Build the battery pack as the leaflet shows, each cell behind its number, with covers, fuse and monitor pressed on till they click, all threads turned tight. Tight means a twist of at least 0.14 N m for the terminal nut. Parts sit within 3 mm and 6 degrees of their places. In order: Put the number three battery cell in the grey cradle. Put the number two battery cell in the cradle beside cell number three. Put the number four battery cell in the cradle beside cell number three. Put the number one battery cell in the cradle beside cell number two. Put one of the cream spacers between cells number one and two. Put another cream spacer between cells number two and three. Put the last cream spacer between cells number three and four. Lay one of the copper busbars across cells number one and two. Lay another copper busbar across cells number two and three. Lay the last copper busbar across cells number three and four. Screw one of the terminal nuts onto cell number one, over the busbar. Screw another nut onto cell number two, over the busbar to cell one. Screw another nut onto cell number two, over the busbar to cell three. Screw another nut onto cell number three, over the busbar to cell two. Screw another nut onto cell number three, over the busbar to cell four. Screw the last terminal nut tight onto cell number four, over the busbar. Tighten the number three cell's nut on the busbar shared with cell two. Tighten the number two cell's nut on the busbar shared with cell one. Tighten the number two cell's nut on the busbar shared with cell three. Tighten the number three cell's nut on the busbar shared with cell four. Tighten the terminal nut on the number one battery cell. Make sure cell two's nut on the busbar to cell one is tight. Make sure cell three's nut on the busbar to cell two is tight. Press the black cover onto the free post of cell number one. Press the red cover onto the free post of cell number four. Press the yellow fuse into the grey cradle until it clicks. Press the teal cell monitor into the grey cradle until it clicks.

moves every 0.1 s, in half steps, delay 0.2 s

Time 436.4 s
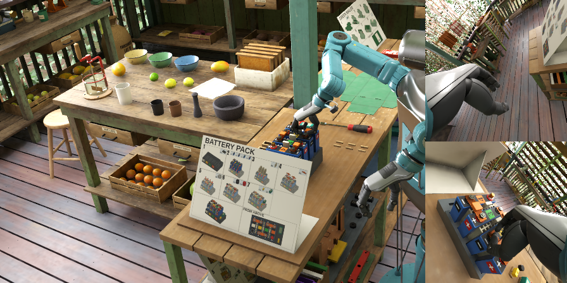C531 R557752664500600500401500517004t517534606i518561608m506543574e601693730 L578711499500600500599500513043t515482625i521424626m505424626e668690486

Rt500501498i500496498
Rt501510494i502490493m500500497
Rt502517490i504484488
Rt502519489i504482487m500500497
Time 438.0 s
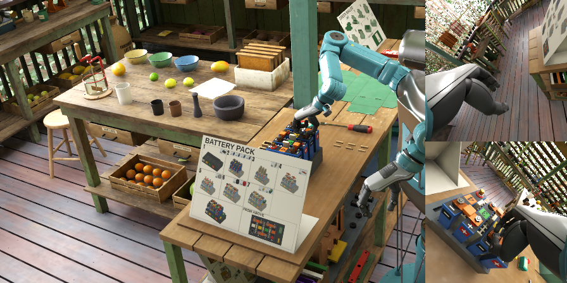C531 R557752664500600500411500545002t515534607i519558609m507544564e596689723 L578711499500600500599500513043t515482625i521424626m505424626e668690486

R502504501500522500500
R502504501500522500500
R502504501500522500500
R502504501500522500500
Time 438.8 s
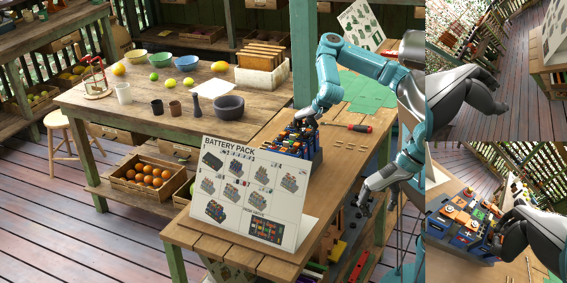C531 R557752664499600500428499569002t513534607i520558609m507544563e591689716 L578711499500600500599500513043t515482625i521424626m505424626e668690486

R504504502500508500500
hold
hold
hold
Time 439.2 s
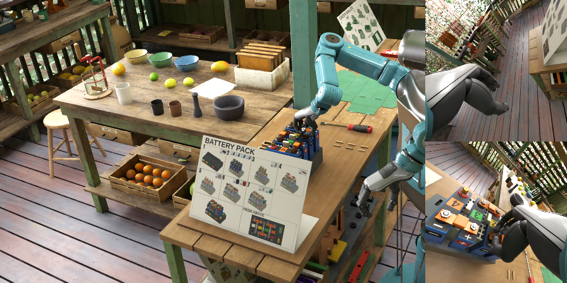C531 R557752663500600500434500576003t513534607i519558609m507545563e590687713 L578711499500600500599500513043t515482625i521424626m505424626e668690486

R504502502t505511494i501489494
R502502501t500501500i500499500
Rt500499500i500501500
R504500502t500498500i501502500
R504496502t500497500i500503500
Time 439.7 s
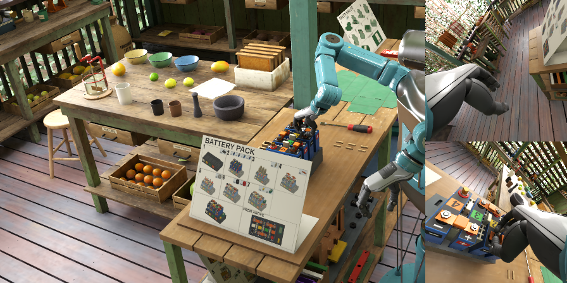C531 R556752663500600500435500576003t513534607i519558609m507545563e590687713 L578711499500600500599500513043t515482625i521424626m505424626e668690486

R500490500t500496500i500503500
R498486499t501498500i499504500m500499504
R500484500t503500500i499502499m500498507
Rm500498507
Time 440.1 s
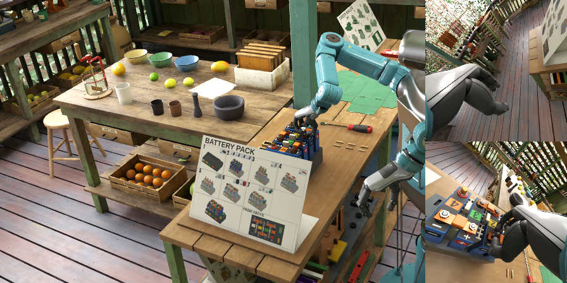C531 R557751664500600500435500576008t514531607i519562609m507545563e590687713 L578711499500600500599500513043t515482625i521424626m505424626e668690486

R499496502m500500506
Rt502500500m500500505
hold
hold
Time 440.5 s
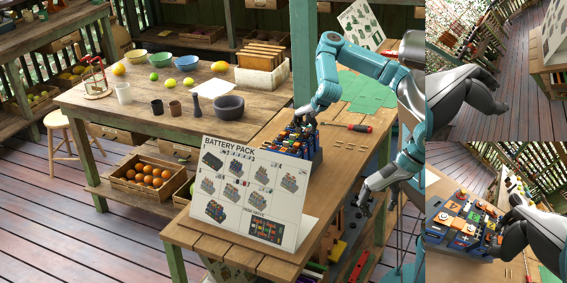C531 R557749664500600500435500576007t516531607i518563608m507543571e591686713 L578711499500600500599500513043t515482625i521424626m505424626e668690486

R501500498500484500500
R500500500500464500500
R499500502500442500500
R500500500500430500500
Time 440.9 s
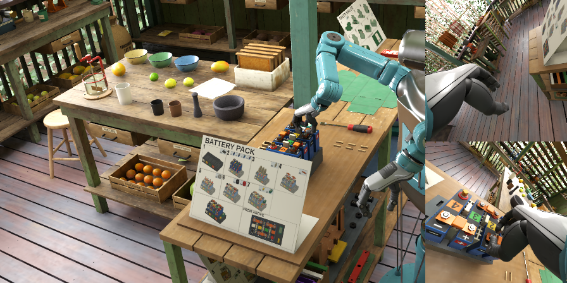C531 R557749664500600500429500571007t518531607i518563608m507543574e591686714 L578711499500600500599500513043t515482625i521424626m505424626e668690486

R500502500500434500500e539514557
R500504500499446502500
R500512500499466502500
R502522501
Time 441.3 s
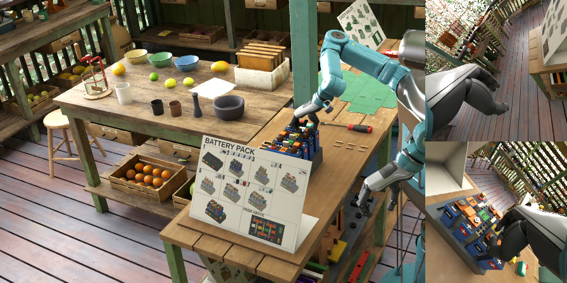C531 R557749664500600500406500533007t518531607i518563608m507543574e597689725 L578711499500600500599500513043t515482625i521424626m505424626e668690486

R502518501
R500506500498500499500
hold
R500500500
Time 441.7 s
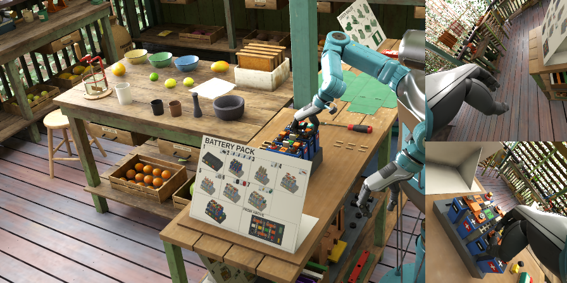C531 R557752664499600500403499523007t518531607i518563608m507543574e600692728 L578711499500600500599500513043t515482625i521424626m505424626e668690486

hold
Rt500505500i500495500
hold
Ri501495500
Rt500498500i501495500
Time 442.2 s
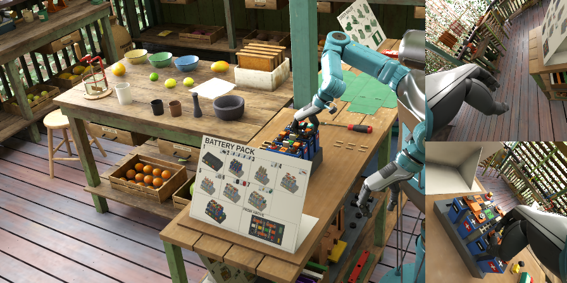C531 R557752664500600499403500523004t518533607i518561608m507543574e600692729 L578711499500600500599500513043t515482625i521424626m505424626e668690486

Rt500501498i500496498
Ri500497497m500500499
R500500500500504500500t500504498i500496498m500500498
R500500500500512500500i501495498m500500497
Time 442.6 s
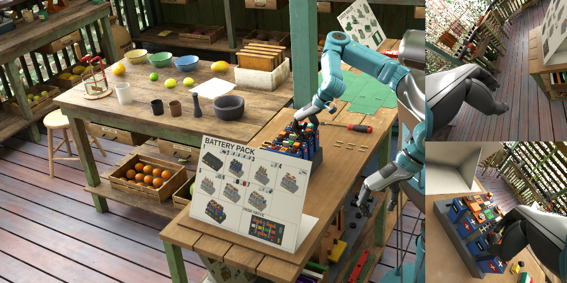C531 R557752664500600499403500523002t518533606i518557608m507543574e600692729 L578711499500600500599500513043t515482625i521424626m505424626e668690486

R500500500500518500500t501505498
R502502501500520500500i501494497m500500498
R502502501500520500500t501506497
R502502501501520498500t501507497i501493496m500500499
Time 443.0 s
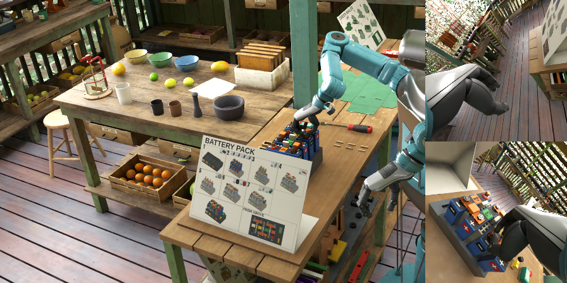C531 R557752664500600499405500531002t517534606i519557608m507543571e599692727 L578711499500600500599500513043t515482625i521424626m505424626e668690486

R502502501501522498500
R502502501502522501500t502508496i502491495m500500499
R502502501502522501500
R502502501500520500500e490488479
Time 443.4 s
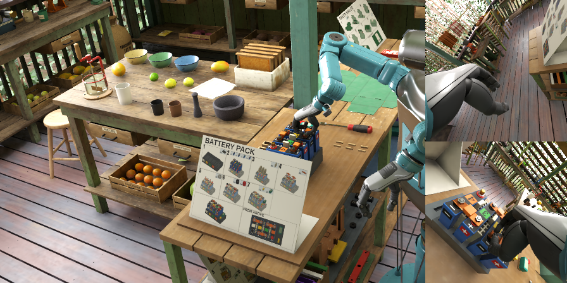C531 R557752664500600500411500545002t516534606i518558608m507543570e596691723 L578711499500600500599500513043t515482625i521424626m505424626e668690486

R502502501500520500500t503509495i501489494m500500499
R502502501500520500500
R504502502500522500500t504511495i502488493m500501498
R504502502500522500500
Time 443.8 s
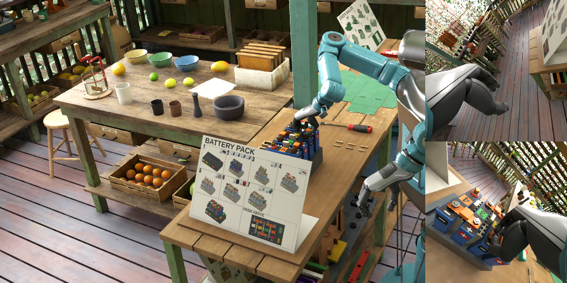C531 R557752664500600500418500557002t516534606i518558609m507543569e594689719 L578711499500600500599500513043t515482625i521424626m505424626e668690486

R504502502501522498500t505512494i503487493
R504502502501522498500
R504502502500520500500t504514493i502486492m500500499
R500502500500518500500
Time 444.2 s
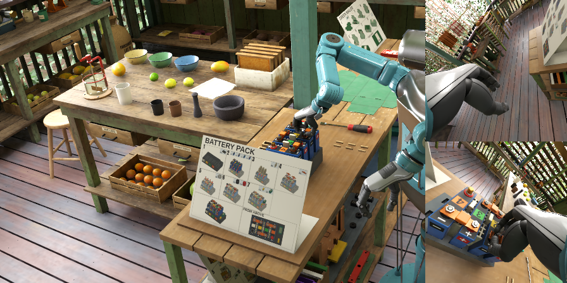C531 R557752664500600500428500569002t517534607i521557609m507544567e591688716 L578711499500600500599500513043t515482625i521424626m505424626e668690486

R500502500500514500500t503514492i498486490
R502502501
Rt505515491m500500499
hold
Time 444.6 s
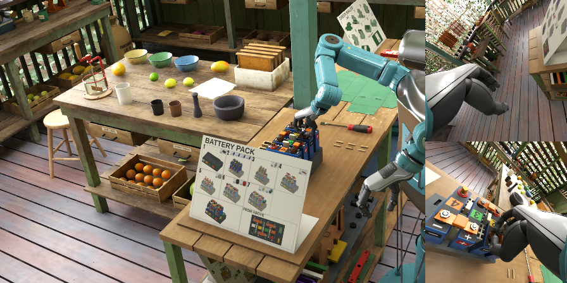C531 R557752663500600500436500577002t516534607i521557609m507544566e590688713 L578711499500600500599500513043t515482625i521424626m505424626e668690486

Rt506517490i501484489
Rt505513493i501486491
Rt502505498i500495498
R505500503t497498500i501501500
Rt496497500i501502500
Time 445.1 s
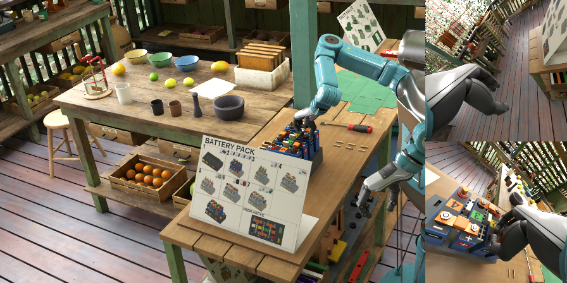C531 R556752663500600500436500577000t520535606i519556608m507544565e589689713 L578711499500600500599500513043t515482625i521424626m505424626e668690486

Rt497496500i501503500
R502496501t499496501i501503500
R500490500t500497500i501503500
R498484499t501499500i499504500m500499504e506484501
